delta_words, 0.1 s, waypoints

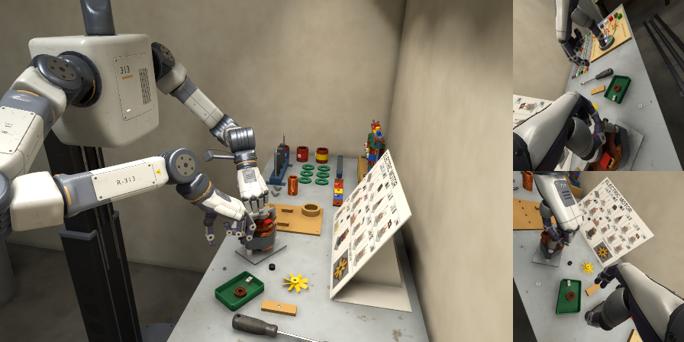R -71 461 682, -3 100 -2, 96 3 28, 54, tips 15 12 124, 24 82 126, 6 81 126, -10 40 66, -21 39 59. L -24 509 860, 7 100 2, -21 -1 98, 0, tips 18 -40 106, 20 -51 107, 7 -43 70, -10 -40 62, -21 -40 56. Base. Camera 644, 0 39 92, 100 1 0

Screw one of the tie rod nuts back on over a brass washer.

R right 0 open 1t500500500i500501500m500501500l500500499 L right 1 down 1 cw 17t501494497i501505497m500500499r500500499l500500499 B500500500
